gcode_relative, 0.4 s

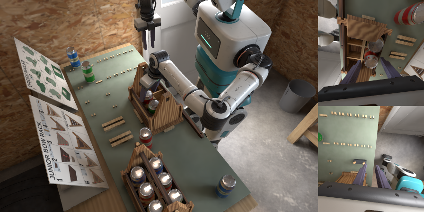R 350 -244 205, -1 2 -100, -99 -13 0, 34. L 448 53 162, 14 -23 -96, 86 52 0, 73. Base. Camera 631 749 967, -20 -59 -78, -95 32 0

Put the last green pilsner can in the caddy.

T1 G91 G1 X82.1 Y-9.8 Z-1.0 A5.3 B0.5 C-13.2 S72.9
T2 G91 G1 X-7.7 Y30.1 Z81.0 A2.0 B1.5 C8.2 S73.3
